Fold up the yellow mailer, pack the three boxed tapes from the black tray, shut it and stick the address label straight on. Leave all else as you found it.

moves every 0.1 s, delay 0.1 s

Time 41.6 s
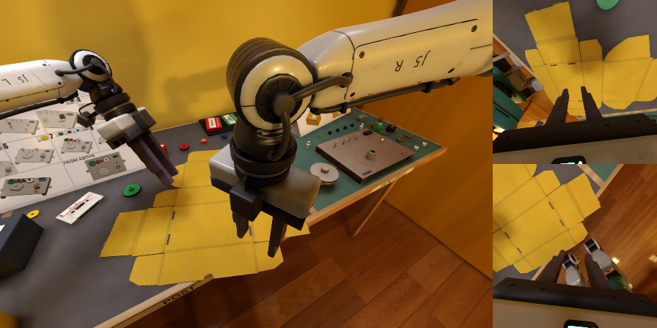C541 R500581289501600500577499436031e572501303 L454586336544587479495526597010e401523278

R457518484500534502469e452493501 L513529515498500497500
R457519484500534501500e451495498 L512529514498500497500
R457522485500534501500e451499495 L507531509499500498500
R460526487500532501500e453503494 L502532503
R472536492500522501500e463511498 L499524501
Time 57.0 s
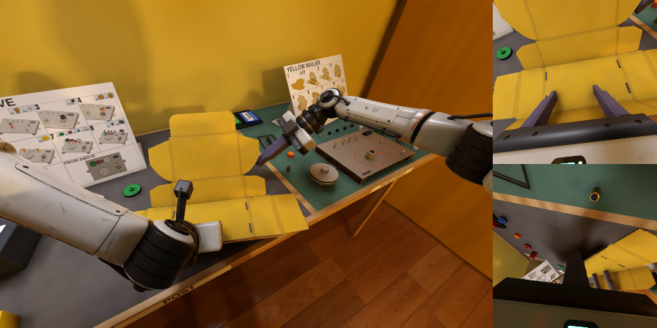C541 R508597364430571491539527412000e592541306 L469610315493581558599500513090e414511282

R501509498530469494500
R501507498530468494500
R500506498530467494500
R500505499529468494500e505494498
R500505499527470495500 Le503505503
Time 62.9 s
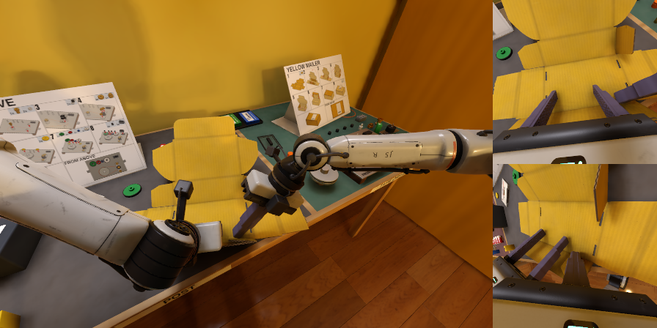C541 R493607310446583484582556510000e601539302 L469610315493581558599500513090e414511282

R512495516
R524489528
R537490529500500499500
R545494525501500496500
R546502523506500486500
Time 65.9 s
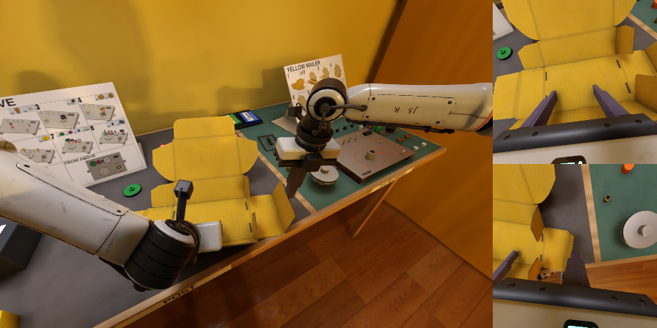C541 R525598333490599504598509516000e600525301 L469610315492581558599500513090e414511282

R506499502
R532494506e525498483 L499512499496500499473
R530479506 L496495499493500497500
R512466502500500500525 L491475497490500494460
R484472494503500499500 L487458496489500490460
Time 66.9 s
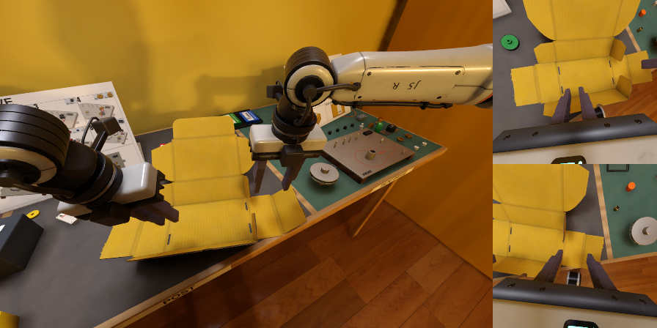C541 R509584326492598518599505516063e588514303 L454586305525593526595471512000e377508245

R450503488508501498500 L469504464487505483500
R451506489508500499507 L473512460487504483500
R461521491508500500500e455499506 L482519456487504484500
R474537494508500500500 L490522458488503487500
R486544496507500501500 L496515474492502493500
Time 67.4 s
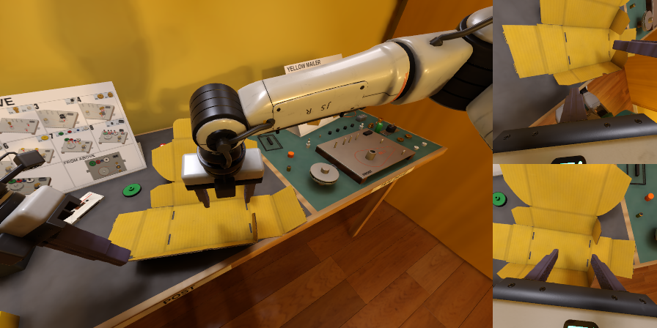C541 R486593320495594534599499515082e561512308 L442592283555584503582445514000e365530219

R493543498506500502500 L499506491497501498500
R497532500504499501500
R498521500502499501503
R499516500501500501500
R500515500
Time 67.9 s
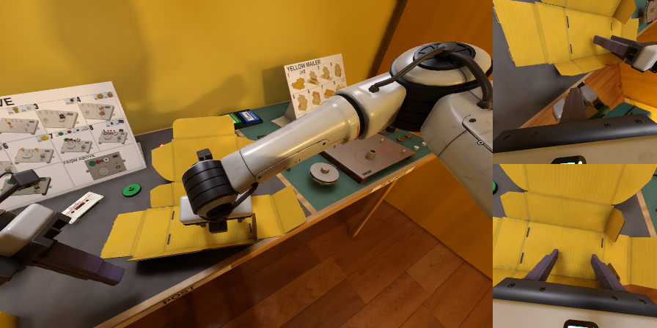C541 R483609319494591540599500515082e555520310 L442593281556583500582444515000e364531217

R500515500
R500515500
R502516500
hold
hold
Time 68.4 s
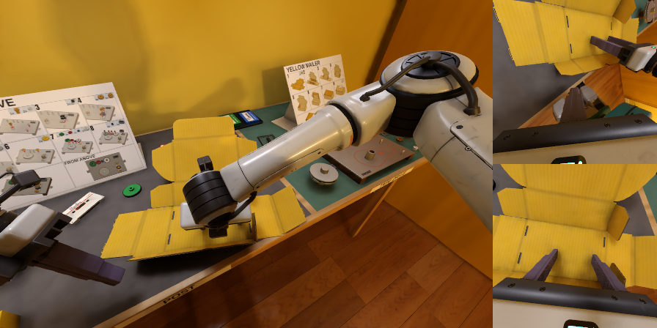C541 R483611320493591542599500515085e554521311 L442594281556583500582444515000e364531218

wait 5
L499501503
hold
hold
L500501502
hold
L499504503
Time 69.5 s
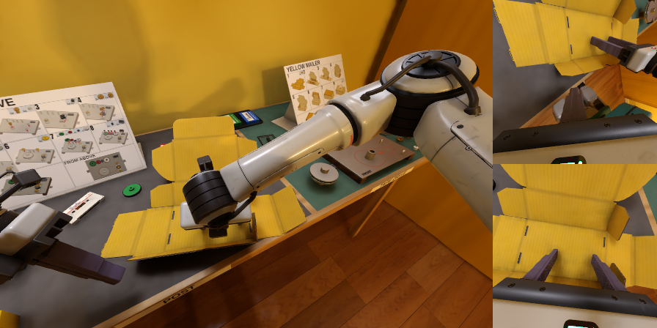C541 R483611320493591542599500515085e554521311 L442594282556583500582444515000e364531218

L498518510500501500500
L497530519499502500500
L497522528
L498508534500500500500
L502501536
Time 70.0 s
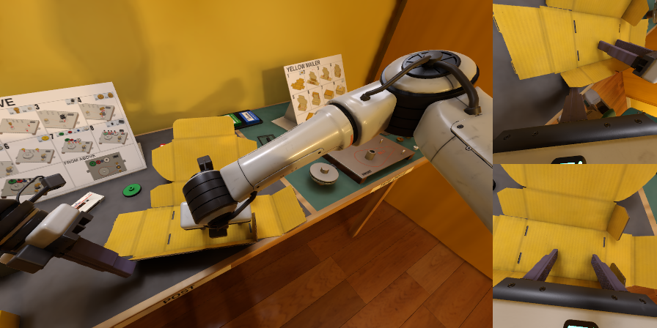C541 R483611320493591542599500515085e554521311 L441602291556582498582444514000e366529231

L507500536
L515501532
L522503527
L527506518
L531508510e512497523
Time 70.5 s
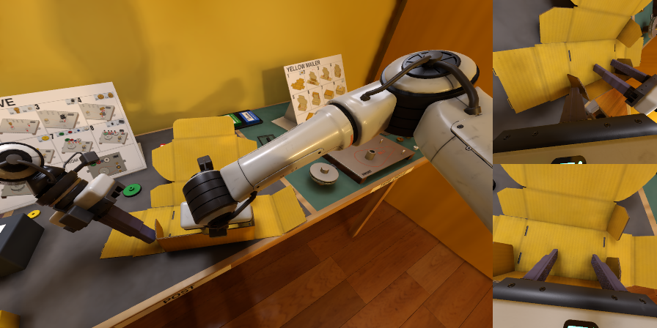C541 R483611320493591542599500515085e554521311 L448603307556583498582444514000e373527249

L531511497e508495514
L526511487
L514506490
hold
hold
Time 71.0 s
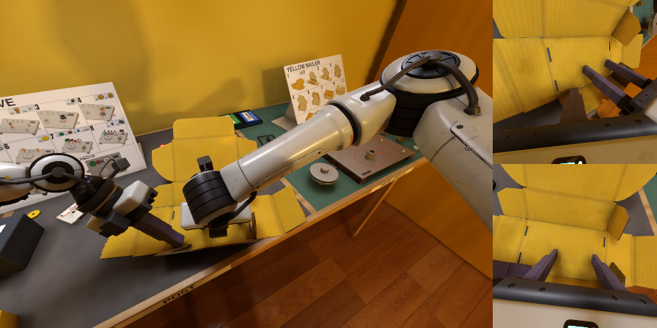C541 R483611320493591542599500515085e554521311 L461607305556583499582445514000e375526253

L498500503
L485495512
L469489520500500500500
L457489520501500500500
L452492518502499501500
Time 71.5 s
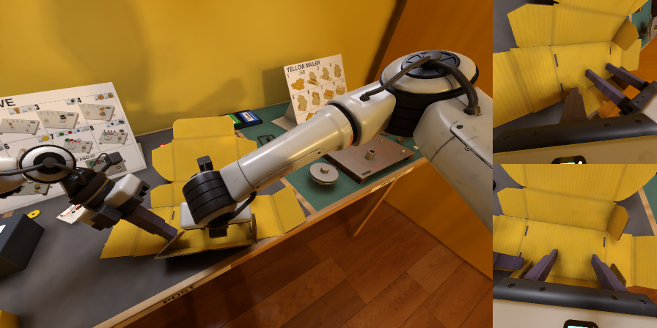C541 R483611320493591542599500515085e554521311 L452603310556583500582444513000e373527249

L456494528505498502500e497499494
L463495542508497503500e503496505
L467496549510497504500
L469496551510497504500
L476497553507498503500
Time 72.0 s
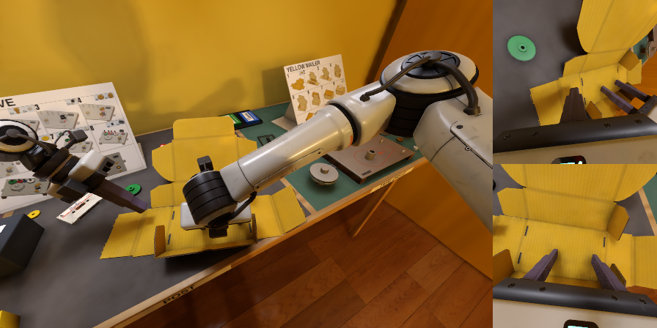C541 R483611320493591542599500515085e554521311 L429599329553584513584446510000e374528251

L488500554505498501500
L510509543e523504533
L528516527
L525512502
L513505479
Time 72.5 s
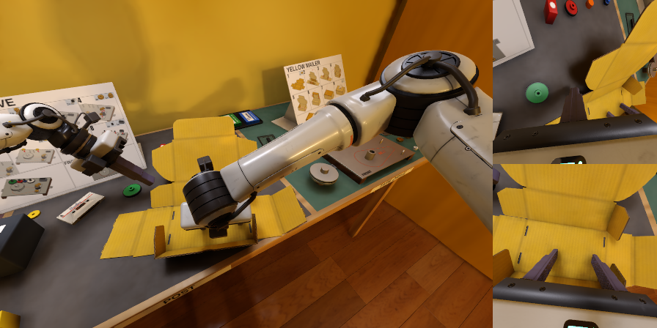C541 R483611320493591542599500515085e554521311 L432602349551584518584447508000e383530264

L507501469
L509507463498501501500
L514509466
L518502473e493493487
L523502479e498491494
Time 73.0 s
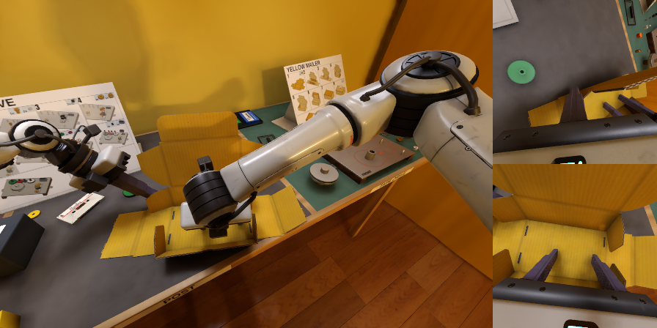C541 R483611320493591542599500515085e554521311 L437602335550584520585448508000e375528254

L528504486
L531506496
L530509505
L526511514
L519510521
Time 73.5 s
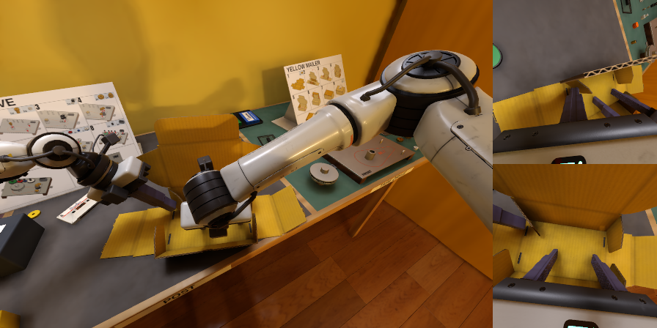C541 R483611320493591542599500515085e554521311 L453605329550584519585448508000e380525260

L511507515
hold
hold
L497500499
L487494488
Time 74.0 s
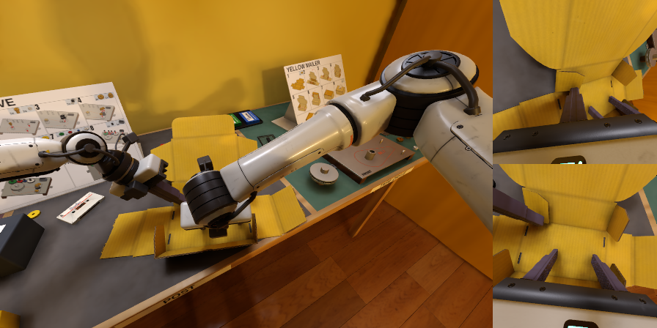C541 R483611320493591542599500515085e554521311 L457607334550584519585448508000e382526263

L475489476
L463490475e477495463
L455495480499500503500
L453503482495500513500
L453509481491500523500e500490496
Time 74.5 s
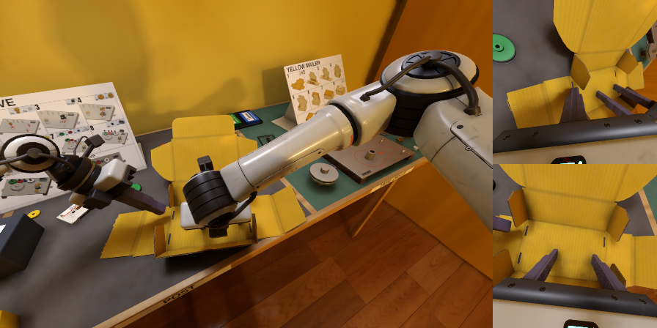C541 R483611320493591542599500515085e554521311 L439602322547586519587451509000e372523246

L453511483491500528500
L452511484491500528500
L448510488493500523500e501498501
L449510492496499516500
L467508496498500508500
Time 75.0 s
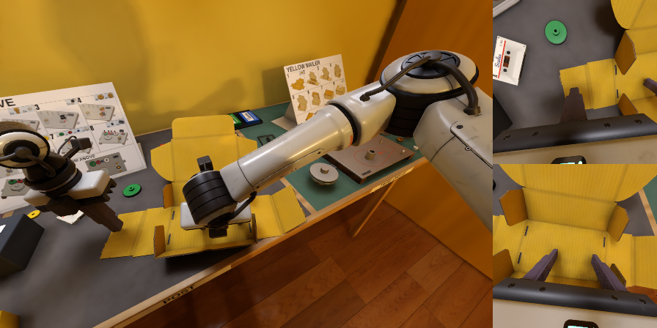C541 R483611320493591542599500515085e554521311 L412607313504600506599495513000e372521246

hold
L499501501500500501500
hold
hold
L500502502
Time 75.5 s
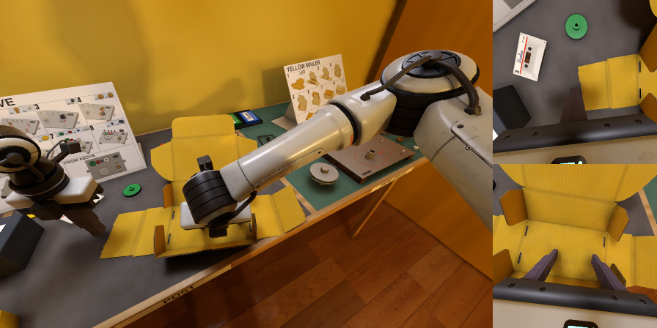C541 R483611320493591542599500515085e554521311 L407608312499600506599500513000e372521245

hold
L500505501
L500510501
L501512501499499500500
L500510501
L503507502500500500500
